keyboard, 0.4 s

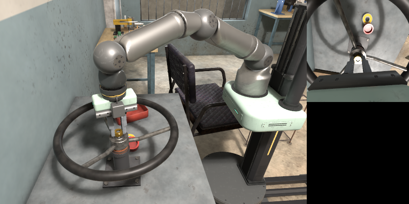R -103 404 479, 0 100 0, 93 0 36, 22. Base. Camera 589, 0 54 84, 100 0 0

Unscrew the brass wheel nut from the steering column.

> q46 x22
